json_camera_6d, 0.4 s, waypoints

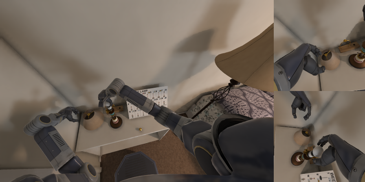R -208 83 641, 1 64 77, -89 -34 29, 52, tips 15 13 125, 24 80 125, 7 80 125, -10 41 64, -22 39 58. L -417 176 631, 19 56 81, 39 71 -59, 44, tips 15 -17 124, 24 -76 126, 6 -77 126, -10 -40 66, -21 -39 59. Base. Camera 922, 0 -64 -77
{"right": {"position": [-0.208, 0.083, 0.641], "rotation": [-0.449, 0.690, -0.568, -0.894, -0.340, 0.293], "gripper": 0.052, "thumb": [0.015, 0.013, 0.125], "index": [0.024, 0.080, 0.125], "middle": [0.007, 0.080, 0.125], "ring": [-0.010, 0.041, 0.064], "little": [-0.022, 0.039, 0.058]}, "left": {"position": [-0.417, 0.176, 0.631], "rotation": [0.900, -0.427, 0.086, 0.392, 0.710, -0.585], "gripper": 0.044, "thumb": [0.015, -0.017, 0.124], "index": [0.024, -0.076, 0.126], "middle": [0.006, -0.077, 0.126], "ring": [-0.010, -0.040, 0.066], "little": [-0.021, -0.039, 0.059]}, "base": [0.000, 0.000, 0.000]}

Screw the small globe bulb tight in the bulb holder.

{"right": {"position": [-0.208, 0.082, 0.641], "rotation": [0.237, 0.747, -0.622, -0.972, 0.185, -0.147], "gripper": 0.053, "thumb": [0.015, 0.012, 0.125], "index": [0.024, 0.080, 0.125], "middle": [0.007, 0.080, 0.125], "ring": [-0.010, 0.040, 0.066], "little": [-0.021, 0.039, 0.060]}, "left": {"position": [-0.417, 0.176, 0.631], "rotation": [0.901, -0.426, 0.087, 0.393, 0.711, -0.583], "gripper": 0.044, "thumb": [0.014, -0.017, 0.124], "index": [0.024, -0.076, 0.125], "middle": [0.006, -0.076, 0.126], "ring": [-0.010, -0.040, 0.066], "little": [-0.021, -0.040, 0.059]}, "base": [-0.001, 0.000, 0.000]}
